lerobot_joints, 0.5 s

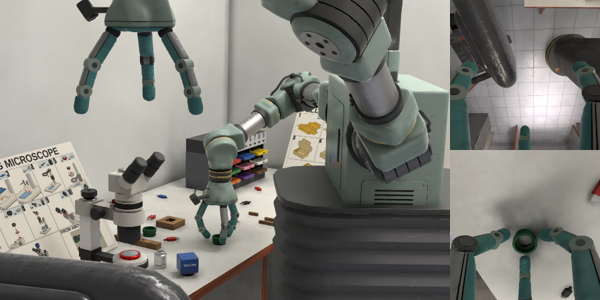R joints 89 83 -119 116 -125 74 -90, 328 -456 24, 0 0 -100, 26 -97 0, 48, tips 0 -33 146, 28 16 146, -27 16 145. L joints 151 50 -126 75 -119 149 -131, 427 419 506, -1 0 -100, 0 -100 0, 142, tips 0 82 147, 71 -41 147, -71 -41 147. Torso joints 335. Base. Camera 317 1349 638, 0 -98 -21, -100 0 2
{"right_j1.pos": 89.2, "right_j2.pos": 83.1, "right_j3.pos": -119.3, "right_j4.pos": 115.7, "right_j5.pos": -125.0, "right_j6.pos": 74.4, "right_j7.pos": -89.5, "right_grip.pos": 34, "right_thumb_x.pos": 0.0, "right_thumb_y.pos": -32.8, "right_thumb_z.pos": 145.8, "right_index_x.pos": 27.6, "right_index_y.pos": 15.7, "right_index_z.pos": 145.5, "right_middle_x.pos": -27.3, "right_middle_y.pos": 15.8, "right_middle_z.pos": 145.5, "left_j1.pos": 150.7, "left_j2.pos": 49.8, "left_j3.pos": -126.0, "left_j4.pos": 75.5, "left_j5.pos": -119.4, "left_j6.pos": 148.8, "left_j7.pos": -131.0, "left_grip.pos": 100, "left_thumb_x.pos": 0.0, "left_thumb_y.pos": 82.0, "left_thumb_z.pos": 146.6, "left_index_x.pos": 71.1, "left_index_y.pos": -41.1, "left_index_z.pos": 146.5, "left_middle_x.pos": -71.1, "left_middle_y.pos": -41.0, "left_middle_z.pos": 146.5, "t1.pos": 335.0, "forward.pos": 0.0, "left.pos": 0.0, "turn_left.pos": 0.0}

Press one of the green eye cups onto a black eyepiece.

{"right_j1.pos": 88.3, "right_j2.pos": 82.5, "right_j3.pos": -119.5, "right_j4.pos": 115.2, "right_j5.pos": -125.0, "right_j6.pos": 73.0, "right_j7.pos": -88.6, "right_grip.pos": 20, "right_thumb_x.pos": 0.0, "right_thumb_y.pos": -24.4, "right_thumb_z.pos": 145.2, "right_index_x.pos": 19.5, "right_index_y.pos": 11.1, "right_index_z.pos": 144.6, "right_middle_x.pos": -19.4, "right_middle_y.pos": 11.2, "right_middle_z.pos": 144.7, "left_j1.pos": 150.7, "left_j2.pos": 49.8, "left_j3.pos": -126.0, "left_j4.pos": 75.5, "left_j5.pos": -119.4, "left_j6.pos": 148.8, "left_j7.pos": -131.0, "left_grip.pos": 100, "left_thumb_x.pos": 0.0, "left_thumb_y.pos": 82.0, "left_thumb_z.pos": 146.6, "left_index_x.pos": 71.1, "left_index_y.pos": -41.1, "left_index_z.pos": 146.5, "left_middle_x.pos": -71.1, "left_middle_y.pos": -41.1, "left_middle_z.pos": 146.5, "t1.pos": 335.1, "forward.pos": 0.0, "left.pos": 0.1, "turn_left.pos": 0.0}
